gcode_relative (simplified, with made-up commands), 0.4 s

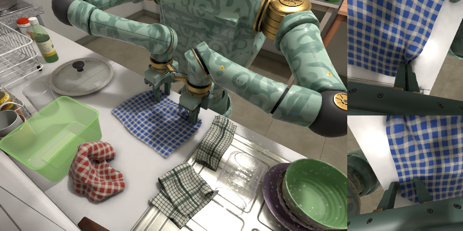R 346 -11 311, 0 0 -100, 99 -12 0, 40. L 377 136 316, 0 0 -100, -100 3 0, 3. Base. Camera 770 325 810, -55 -37 -75, -58 82 2

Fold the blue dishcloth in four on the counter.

T1 G91 G1 X2.1 Y0.1 Z-1.2 A0.5 B0.0 C0.0 S20.1
T2 G91 G1 X0.0 Y0.0 Z0.0 A0.0 B0.0 C0.0 S4.8
